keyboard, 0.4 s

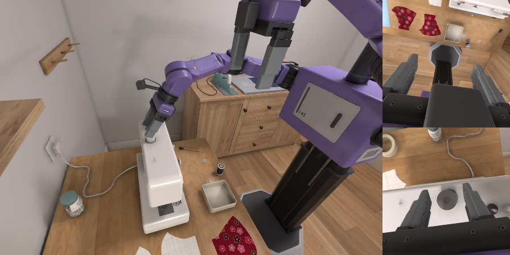R -122 380 485, -47 87 -17, -35 0 94, 55. L 126 114 350, 0 100 0, -30 0 95, 94. Camera 711, 5 60 80, 100 -7 0

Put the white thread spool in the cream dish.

R> f8
